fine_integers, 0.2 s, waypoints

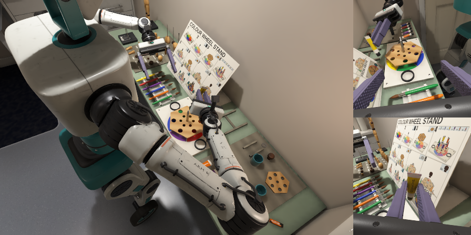R 461 -107 148, 58 74 -33, 68 -67 -29, 22. L 384 97 165, -25 -85 -47, -96 29 0, 128. Base. Camera -13 -482 787, 38 44 -82, 77 -63 2
46098,-10703,14787,-20424,-6215,-12365,2197,38433,9655,16517,12873,-17300,7776,12800,0,0,0

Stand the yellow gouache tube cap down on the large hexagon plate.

45465,-8804,15200,-20844,-4829,-14651,1173,38420,9692,16515,12869,-17299,7781,12800,-2,0,3
